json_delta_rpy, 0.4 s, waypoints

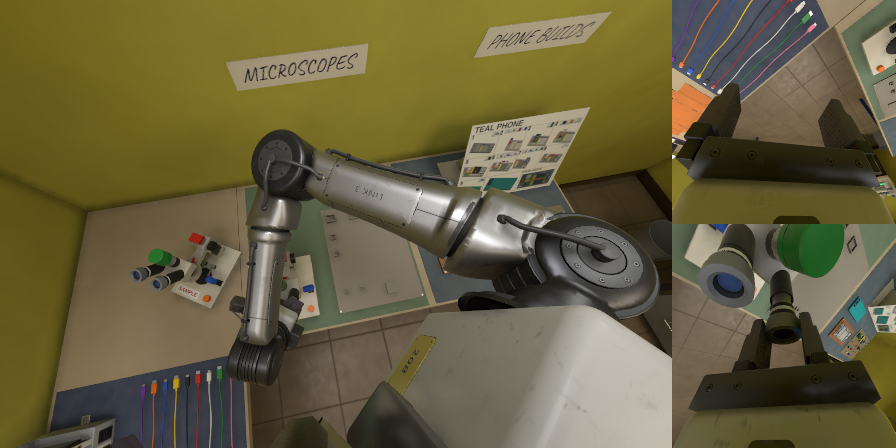R 287 14 1025, 17 -45 -88, 21 -85 48, 36. L 325 375 1142, 0 0 -100, 0 -100 0, 94. Base. Head -50 69. Camera 196 -43 1645, 23 -28 -93, -77 -64 0

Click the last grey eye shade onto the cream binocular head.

{"right": {"position": {"x": 6.7, "y": -4.8, "z": -12.0}, "grip": 0.28}, "left": {"position": {"x": -0.4, "y": -0.7, "z": 0.8}}, "base": {"forward": -0.3, "left": 0.2, "turn_left": 0.0}, "head": {"pan": 0.1, "tilt": 0.0}}
